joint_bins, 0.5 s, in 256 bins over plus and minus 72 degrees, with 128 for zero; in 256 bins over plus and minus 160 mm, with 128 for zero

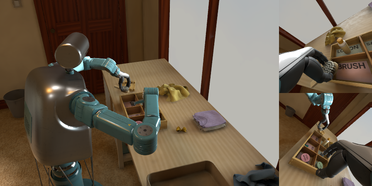R joints 87 72 -69 130 92 -50 -3, 454 -174 173, 8 15 -98, 49 85 18, 54, tips 15 12 124, 21 81 125, 4 82 125. L joints 87 43 -71 128 46 -106 89, 510 179 141, 0 0 -100, -96 -29 0, 33, tips 14 -22 124, 24 -70 125, 7 -70 125. Torso joints 182. Base. Camera -160 -1143 915, 45 75 -48, 85 -53 -3

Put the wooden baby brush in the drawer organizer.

128 128 128 128 128 128 128 146 128 128 128 128 128 128 128 128 128 124 115 122 123 120 139 117 50 128 128 128 128 128 128 128 128 128 128 128 128 128
